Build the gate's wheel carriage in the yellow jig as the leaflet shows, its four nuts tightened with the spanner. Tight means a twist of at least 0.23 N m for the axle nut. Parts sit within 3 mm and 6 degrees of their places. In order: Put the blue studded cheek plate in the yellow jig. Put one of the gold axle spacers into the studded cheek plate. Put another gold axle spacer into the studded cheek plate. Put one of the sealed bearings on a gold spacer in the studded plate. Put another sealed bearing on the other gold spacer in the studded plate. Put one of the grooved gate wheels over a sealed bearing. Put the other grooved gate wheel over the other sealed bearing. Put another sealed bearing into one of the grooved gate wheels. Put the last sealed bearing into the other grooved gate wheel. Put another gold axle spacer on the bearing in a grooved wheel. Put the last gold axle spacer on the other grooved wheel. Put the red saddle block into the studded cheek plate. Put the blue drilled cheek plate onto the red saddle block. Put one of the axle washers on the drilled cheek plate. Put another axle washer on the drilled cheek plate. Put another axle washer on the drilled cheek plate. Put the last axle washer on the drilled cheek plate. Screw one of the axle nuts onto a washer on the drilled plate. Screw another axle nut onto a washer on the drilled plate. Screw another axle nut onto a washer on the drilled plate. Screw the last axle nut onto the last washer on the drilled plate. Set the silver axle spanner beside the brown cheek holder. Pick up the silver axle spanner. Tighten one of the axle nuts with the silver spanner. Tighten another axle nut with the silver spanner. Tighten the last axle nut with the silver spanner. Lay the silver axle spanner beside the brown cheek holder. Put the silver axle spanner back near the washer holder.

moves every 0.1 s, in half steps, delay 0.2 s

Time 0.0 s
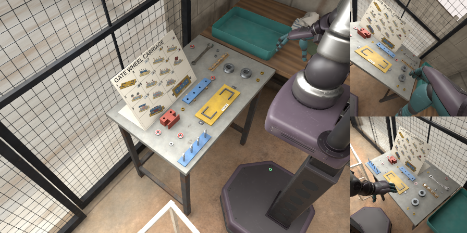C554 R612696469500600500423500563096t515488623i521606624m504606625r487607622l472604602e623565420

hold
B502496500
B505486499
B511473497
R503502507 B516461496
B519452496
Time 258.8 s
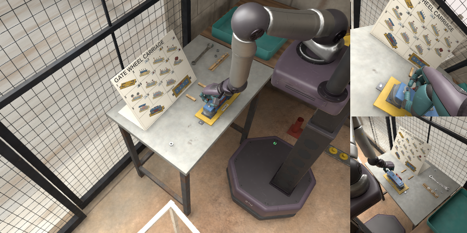C554 R526749447500600501424500565006t518532607i518560609m507544564r490541558l478541552e545613410

R502500500
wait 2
R504500503498500502500
R506502503
hold
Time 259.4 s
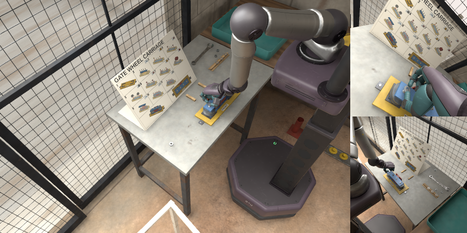C554 R527750448500600501424500565006t518532607i518560609m507545564r490543557l478541552e544613411

hold
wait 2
R504502501
R504504501
R504506501
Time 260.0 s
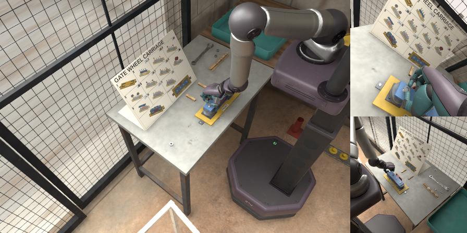C554 R527750448499600500424500565006t518532607i518560609m507545564r490543557l478541552e543614412

R502508500
R502510500
R502512500
R504512501
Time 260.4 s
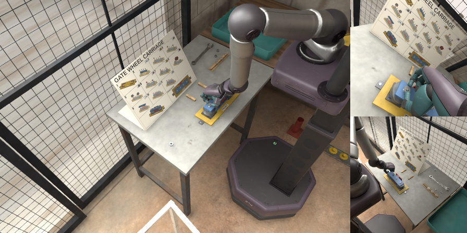C554 R527751448499600500424500565006t518532607i518560609m507545564r490543557l478541552e543615412

R504512501
hold
Rt499502499i501495498
Rt500501499i500498499
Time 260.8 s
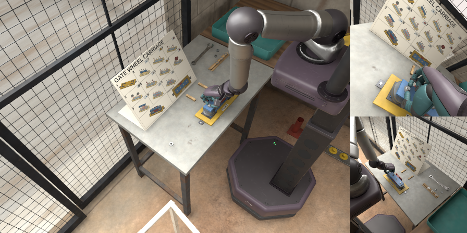C554 R527753448499600500424500565006t518532607i518560609m507545564r490543557l478541552e542617412

R502498500t500499500i500501500
Rt500496500i500504500
Rt500495501i500505500
Rt499498500i499505500m500499503r500499502l500500502
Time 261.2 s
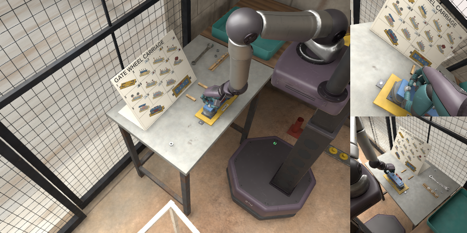C554 R527754448499600500424500565006t518532607i518560608m507545564r490543557l478541552e542618412

Rm500500506r500500504
Ri500501499m500500506l501498503
Ri500500499m500500506r499500504l501498503
R504484503t500497500i500502500m500499505l500500503
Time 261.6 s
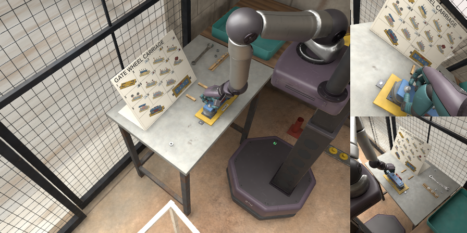C554 R527754448499600500424500565012t517528607i517566608m507544567r490542559l478541554e542617412

R505456507l500500503
R508446534r500500502
R518460572l501499502
R526484608r500499501
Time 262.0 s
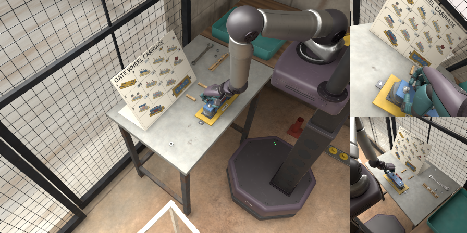C554 R527751449499600500424500565014t517526607i517568608m507543574r490542563l478540558e543615413

R529504627r500499501
R530512631e473524621
R530516631r500499501e481526623
R530514631
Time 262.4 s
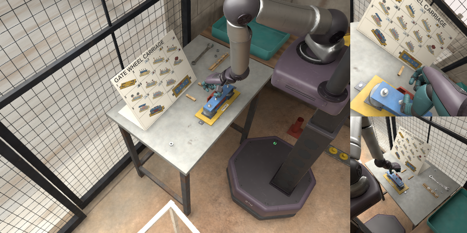C554 R530746461499600500424500565015t517525607i517568608m507543574r490541565l479539559e540611428

R532516631
R532514633
R532514631
R530514631
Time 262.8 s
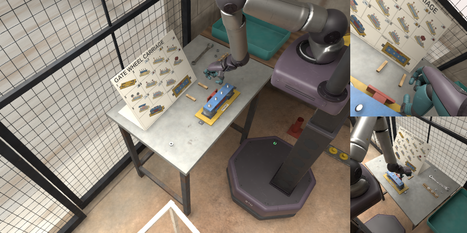C554 R535750487500600500424500565015t517525607i517568608m507543574r490540566l479539560e538616450

R530514631
R532516631502502498500e535522601
R532516631e540524596
R530514623e540522586
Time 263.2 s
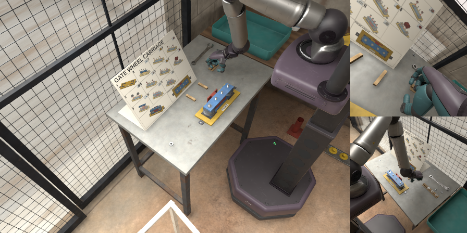C554 R539752509499600499424500565015t517525607i517568608m507543574r490540566l479539560e542619472

R526510610500500500500e541520578
R521508581
R512504547
hold
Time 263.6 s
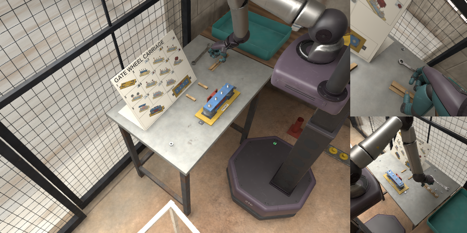C554 R544755531500600500425500566015t517525607i517568608m507543574r490540566l479539560e549622487

hold
hold
R501522496
R501546496
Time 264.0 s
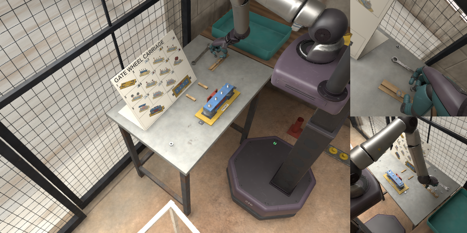C554 R546756537500600500425500566015t517525607i517568608m507543574r490540566l479539560e551624491

R501556496
R500550498502500502500
R502536498
R503526496
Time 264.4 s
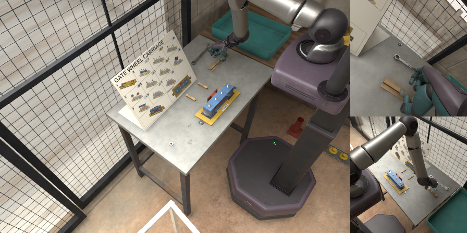C554 R546761536500600500425500566015t517525607i517568608m507543574r490540566l479539560e550629492

hold
Rt500505500i500495500
R502502500
R502502500i500494500
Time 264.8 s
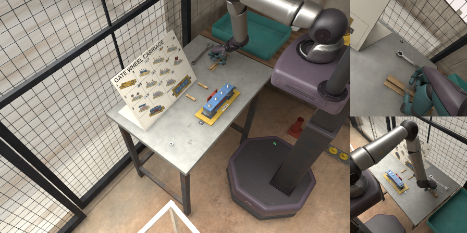C554 R546767536500600500425499566015t517525607i517568608m507543574r490540566l479539560e550635493

Rt500502500i501494500
Ri501494500
Rt500502500i500497500
Rt500500498i500498498
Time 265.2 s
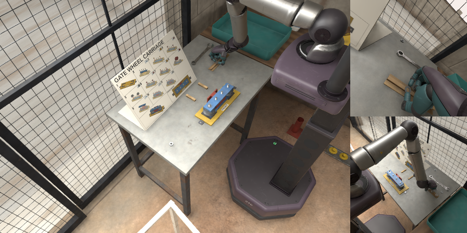C554 R545768536500600500425499566007t517530607i518561608m507543574r490540566l479539560e550635493

Rt501503497i501497497m500500497r500500497l500500498
hold
Rt500504499i501495499m500500497r500500497l501500497
Rm500500497r500500497l501501497
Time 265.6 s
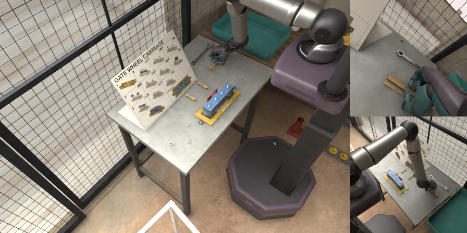C554 R546768536500600500425499566007t518530606i518560608m507543573r490540565l479539559e550635493

R502496498i500494498m500500497
R502490498m500500497r500500497l500500498
R502480490m500500497r500501497l500500498
R498468477
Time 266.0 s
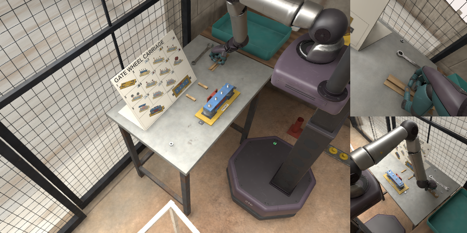C554 R545768536499600501425499566006t518531607i518560609m507543569r490540561l479540555e550635493

R494460452i501494497m500501498r500501498l500501498
R491456423t500504498i501494497m500501498r500501499e471456442
R489456399e463458423
R485458384t500503498i501495498e461460410
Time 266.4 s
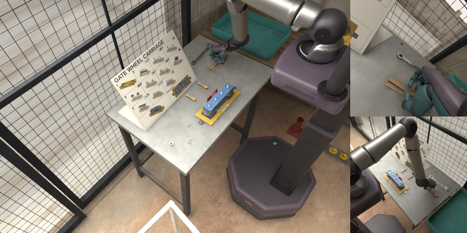C554 R545763533499600501425499566006t518531607i518560609m507544566r490541559l479540553e549631490

R485462376m500500501l500500501e464460404
R485464374i501494498e468462401
R487464374r500500501e473462396
R485464374i501494497e480460393
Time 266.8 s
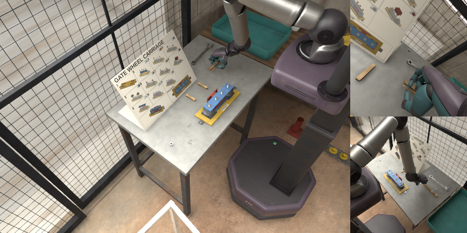C554 R543757517499600501425499566006t518531607i518560609m507544565r490542558l478540552e542623476

R485464374e487460386
R485464372e494458383
R487464374e503456379
R487464374e511456374
